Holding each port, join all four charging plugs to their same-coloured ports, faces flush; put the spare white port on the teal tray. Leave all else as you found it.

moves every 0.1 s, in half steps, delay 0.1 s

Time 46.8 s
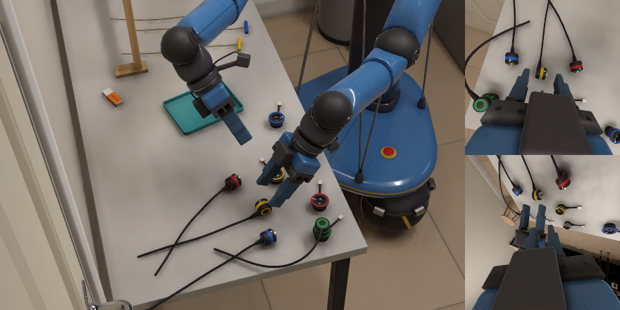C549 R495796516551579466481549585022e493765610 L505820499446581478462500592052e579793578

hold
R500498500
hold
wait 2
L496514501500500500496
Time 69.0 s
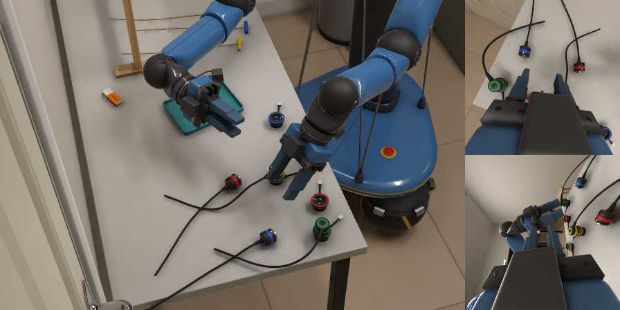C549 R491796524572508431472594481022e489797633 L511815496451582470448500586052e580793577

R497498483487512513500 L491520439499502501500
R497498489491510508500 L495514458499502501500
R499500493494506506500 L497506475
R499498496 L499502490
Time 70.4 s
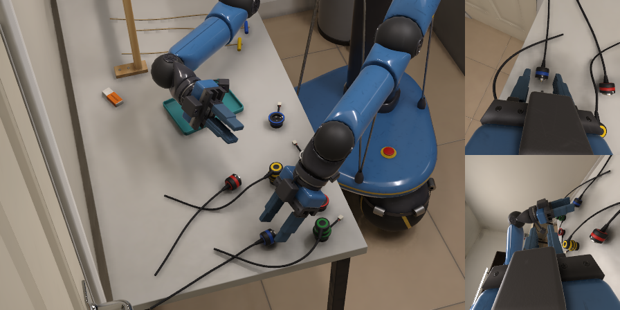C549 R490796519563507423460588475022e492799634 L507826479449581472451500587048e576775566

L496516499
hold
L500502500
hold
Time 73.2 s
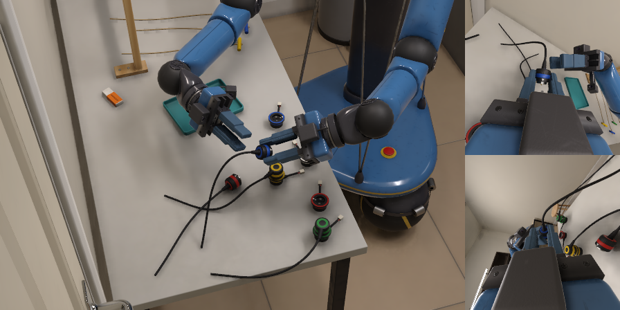C549 R494796514564507423460588475022e493796631 L503801512407536497482461590029e591803583

hold
hold
hold
R509498489
R517498478500498500500
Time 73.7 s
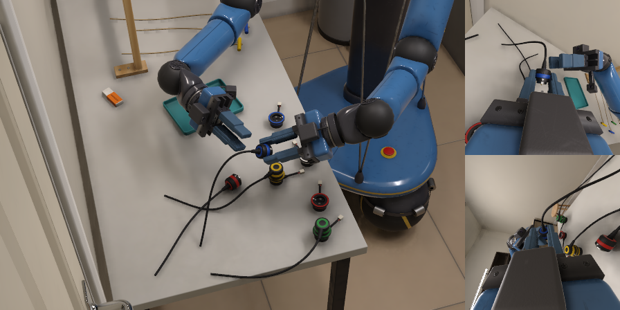C549 R494796514563507423460588475022e493796631 L503801512407536498482461590029e591803583

R522500473 L500498500
R522502473
R517502480
R513500487
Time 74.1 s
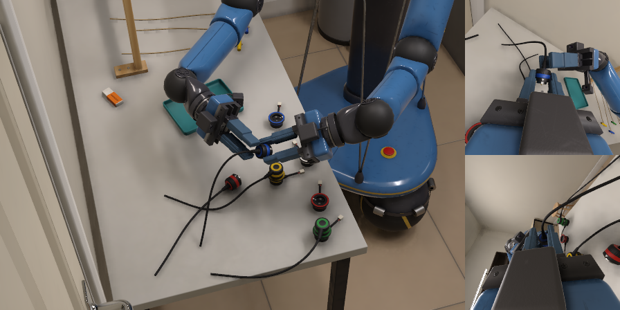C549 R499797508564507424460588475022e494792626 L503801512407536498482461590029e591803583

R506500494
R501498499
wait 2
R500500500500500500478
hold
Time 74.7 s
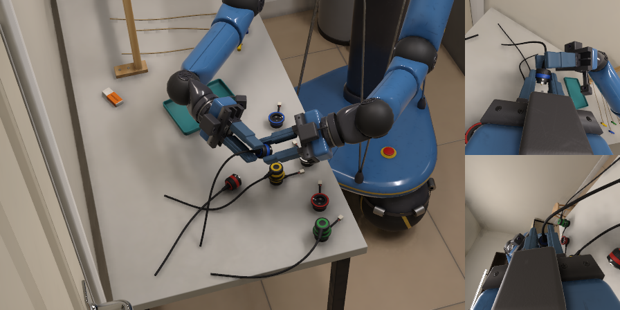C549 R500797507564507424460588475022e494791625 L503801512407536498482461590029e591803583

hold
hold
hold
hold
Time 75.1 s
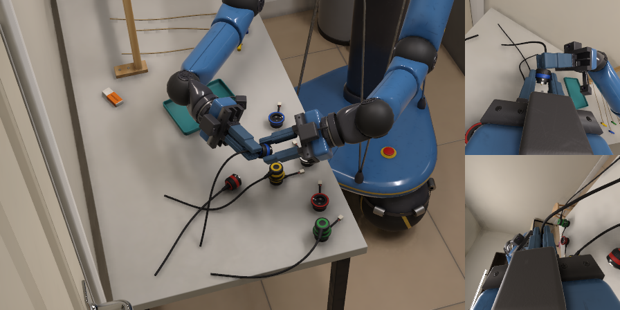C549 R500797507564507424460588475008e494791625 L503801512407536498482461590029e591803583

hold
hold
L500500500501500501523
hold
L500500500500500500500
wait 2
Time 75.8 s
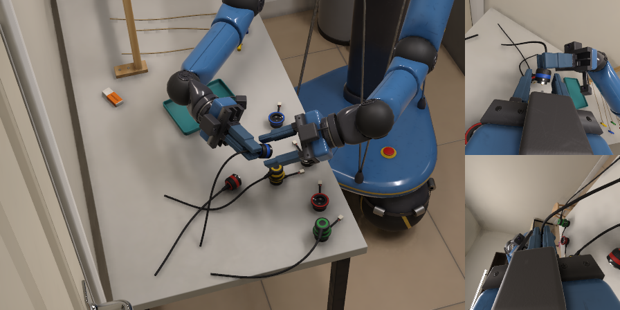C549 R500797507564507424460588475008e494791625 L503802512407536498482460590050e591803583

hold
L510494502
L527488502
L540486503499502499500
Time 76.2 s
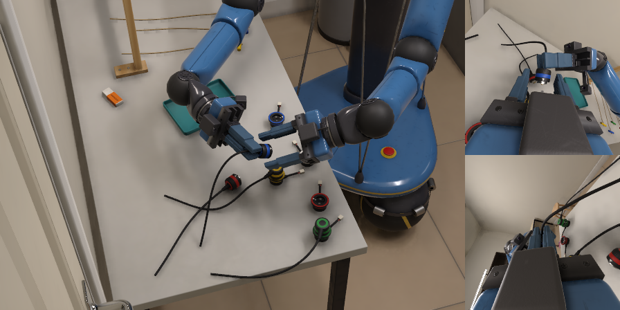C549 R500797507564507424460588475008e494791625 L504801512407536498482460590052e592803583

R501498501 L541486505496508499500
L537492517489518494500
L532502536480530488500
L523516558478538486500
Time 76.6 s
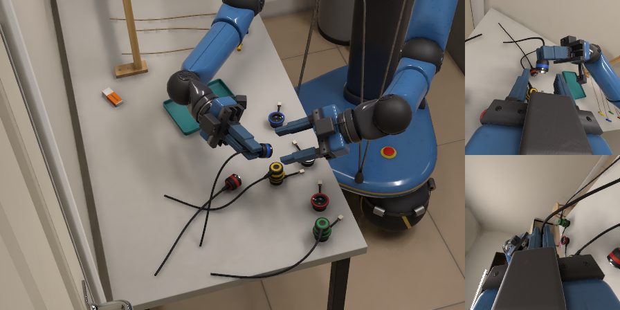C549 R500797507564507424460588475008e494791625 L513799514408538502488465593052e595804582

L512530581476542484500
L503542595476542484500
L495548600478540486500
L492548600478538486500
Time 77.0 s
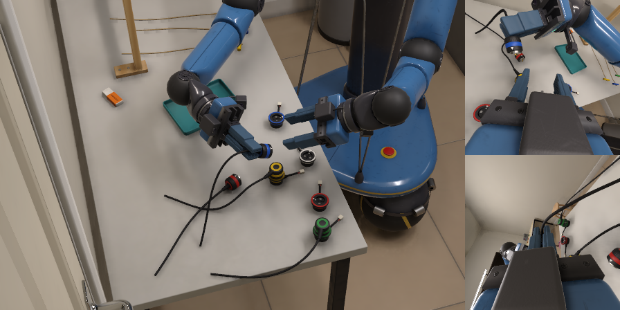C549 R500797507564507424460588475008e494791625 L516805530416550521514482597052e595806586

L492550600478536486500
L493546590482534487500
L496536574485530490500
L498524552487522493500
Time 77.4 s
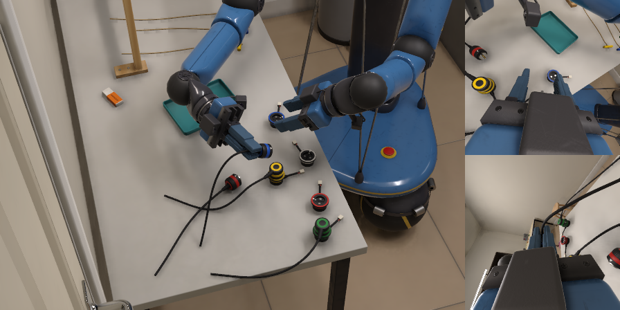C549 R500797507564507424460588475008e494791625 L515816552429563533539495592052e593812595

L501514533492514494500
L503508517496508496500
hold
hold
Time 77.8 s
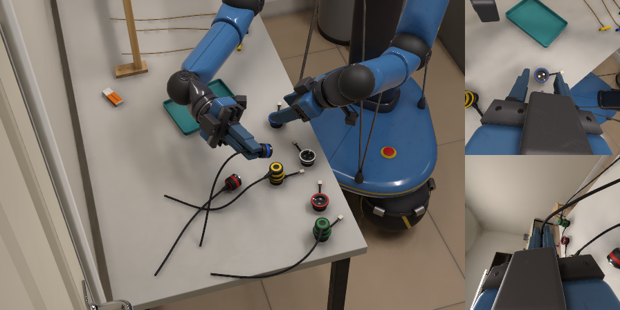C549 R500797507564507424460588475008e494791625 L515820560437568536550500587052e592813599

hold
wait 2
L493514504
L489530508
L487536510
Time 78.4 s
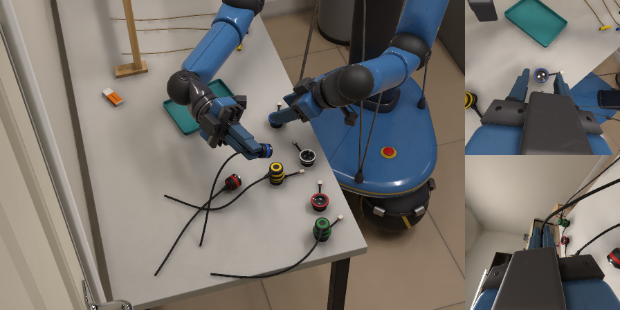C549 R500797507564507424460588475008e494791625 L514821560437568536550500587052e592813600

L487534507
L489526506
L493518504
hold
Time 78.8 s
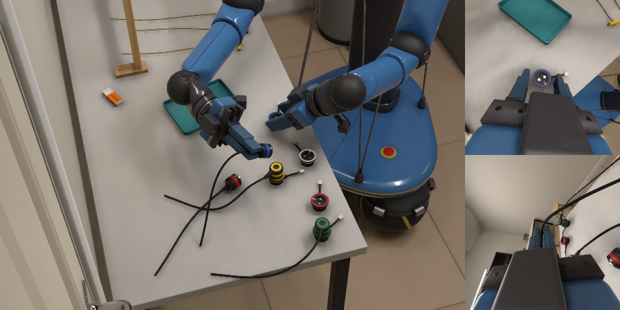C549 R500797507564507424460588475008e494791625 L511828562437568537550500587052e592814602

hold
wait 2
L501500501500500500460
L501500501500500500460
L500500500500500500460
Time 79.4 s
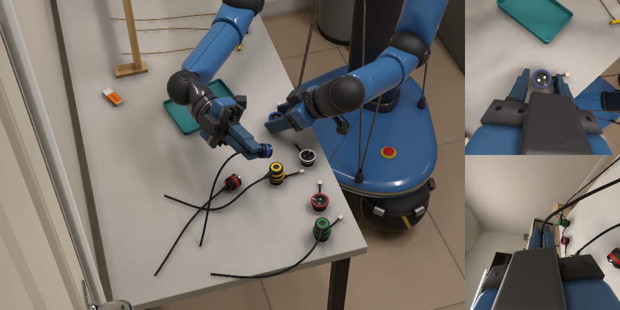C549 R500797507564507424460588475008e494791625 L511830562437568536550500587052e592815602

hold
L500498500500500500460
L500498500500500500490
R501498501 L500498500500500500490
R507494513493494507500 L500500500500500500490
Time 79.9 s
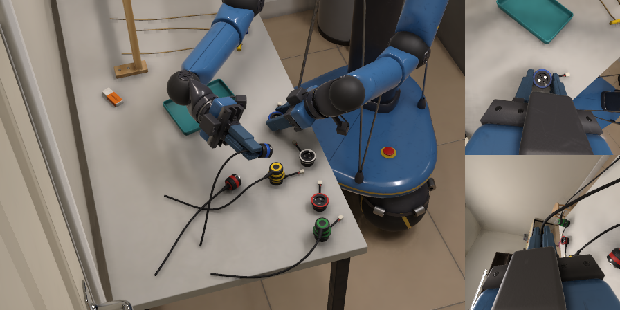C549 R500797507564507424460588475008e494791625 L511830562437568536550500587037e592815602

R517488526483488517500
R529482541473484524500
R539474554466480528500 L501496501
R542468568463478531500 L501482501
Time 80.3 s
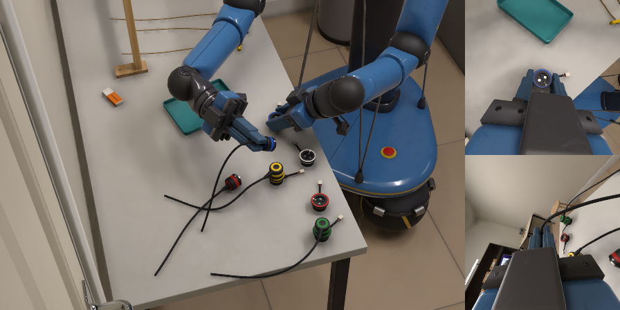C549 R503794512569506428453579461008e495794628 L511830562437568537550500587037e592815602

R534462581461476535500 L499464499499498499500
R510460591461476535500 L490450496501488493500
R481460592464476532500 L480442488503480486500
R447468586470480527500 L466442480503476483500
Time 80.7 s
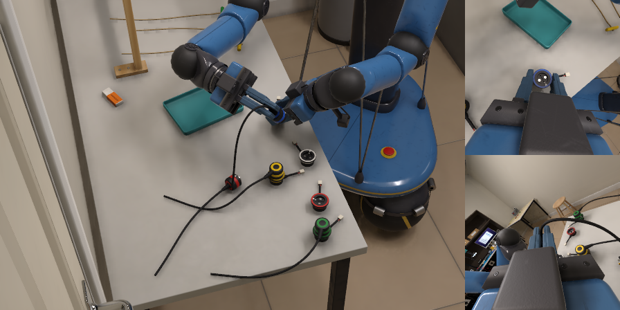C549 R510787529579506439444550434008e497802636 L510823561437570534546498589037e590813601

R420478575474484522500 L451446473504474482500
R407494560479486518500 L447450471504474482500
R415506544484488513500 L449454471502476484500
R464518524491494508500 L461464477502480487500
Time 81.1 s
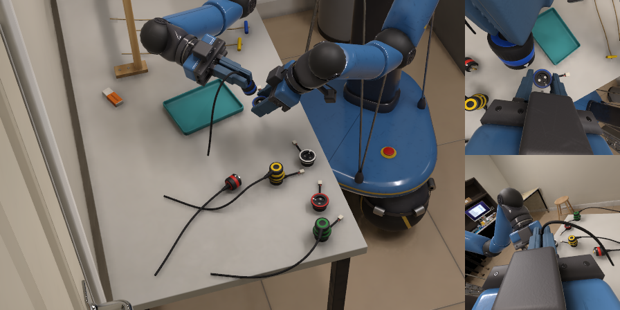C549 R494782546584510447447525419008e488801640 L501811556442578525527490596037e580806594

R516524504 L473472484502486490500
R531520498 L486482491500492494500
R518510499 L496490496
R506504500 L499496499500498500500
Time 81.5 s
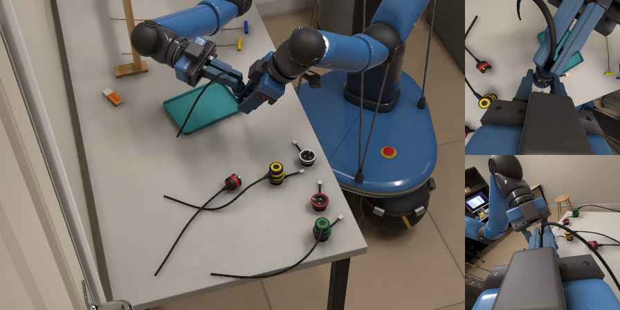C549 R493787549586511449448520417008e488802641 L494804552446582519515488598037e573799590

hold
hold
hold
L500498500
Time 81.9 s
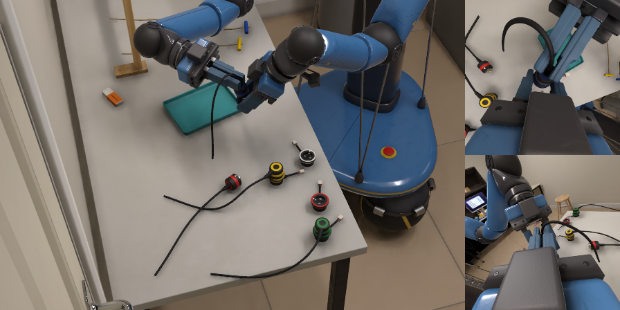C549 R493787549585511449448520417008e488803641 L493804552446582518514487598037e572799590

hold
hold
hold
hold
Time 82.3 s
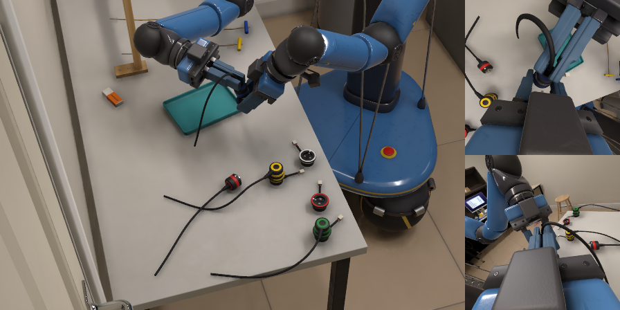C549 R493787549585511449448520417008e488803641 L493804552446582518514488598037e572798590

hold
hold
hold
hold
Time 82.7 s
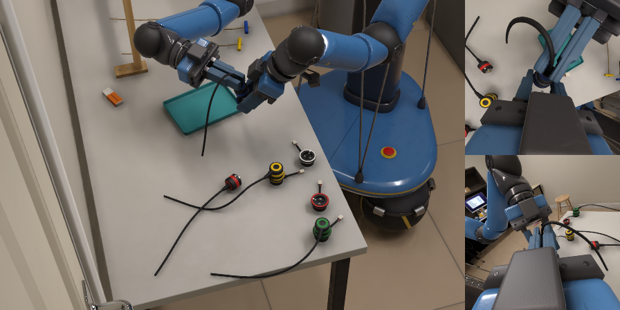C549 R493787549585511449448520417008e488803641 L493804552446582518514488598037e572798590

hold
hold
hold
hold
